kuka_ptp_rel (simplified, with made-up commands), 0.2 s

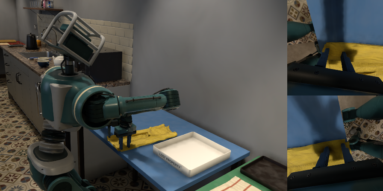R joints 97 25 -120 127 78 -64 17, 292 -74 816, 0 1 -100, -100 6 0, 35. L joints 64 28 -87 124 -114 95 164, 298 59 820, -1 1 -100, 94 -35 -1, 35. Torso joints 357. Base. Camera -388 -1090 1507, 58 75 -31, 80 -60 5

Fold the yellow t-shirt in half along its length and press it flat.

L: PTP_REL {A1 -0.04, A2 -0.02, A3 -0.03, A4 0.01, A5 -0.06, A6 0.00, A7 0.02}
L: GRIP(29.0)
